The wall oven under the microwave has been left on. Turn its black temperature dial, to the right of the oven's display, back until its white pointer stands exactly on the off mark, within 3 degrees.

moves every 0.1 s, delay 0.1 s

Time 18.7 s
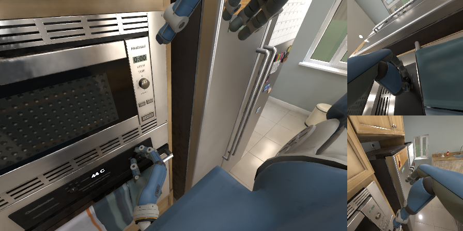C539 R515511338464575555578491562153t526483696i537667699m507668700r478668694e614455304 L460648359435501576430537439025t526452698i538400700m507404699r478406694e393637225

L500499500529500467500
L500499500530500466500
L500499500531499463500
L500498500532499461500
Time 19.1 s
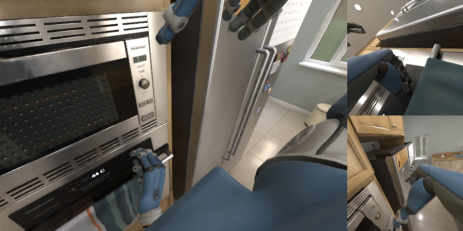C539 R515511338464575555578491562153t526483696i537667699m507668700r478668694e614455304 L460648359436500577455582463024t525452698i538399700m507404699r478406694e405642226

L501498500530498463500
L501498500526498468500
L501498500519497477500
L501497500510498487500
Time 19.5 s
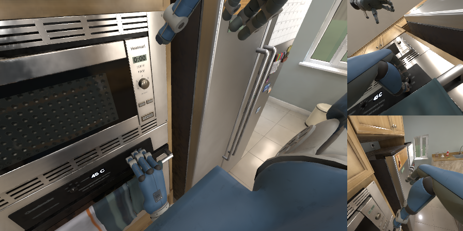C539 R515511338465575556578491562153t526483696i537667699m507668700r478668694e613455304 L460648359437499577496600498024t525452698i538399700m507404700r478406694e426646232

L500497499
L500497499
hold
hold
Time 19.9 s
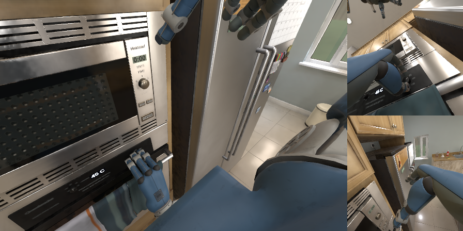C539 R515511338464575556578491562153t526483696i537667699m507668700r478668694e613455304 L460648359436499576504600504024t525452698i538400700m507404700r478406694e433646233

L501498498t502493498i499505498m500502499
L502498497t499500500i500501500m500501500
Lt500501500i500498500m500498500r500498500
L502498497t500502500i500497500m500497500r500497500
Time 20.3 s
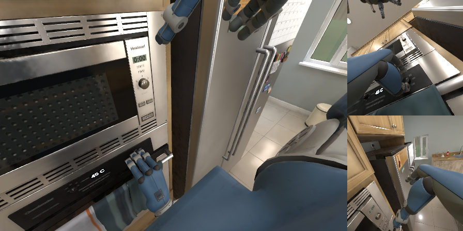C539 R515511338464575556578491562153t526483696i537667699m507668700r478668694e613455304 L461648359435500576504600503027t525453698i538399700m507403700r478406694e433646233

Lt500503500i500496500m500496500r500495500
L501498498499500501500t501507500i500493500m500490500r500488500
L500498498492500508500t501509500i500491500m500487500r500487500
L499499498485500518500t501506500r500487500
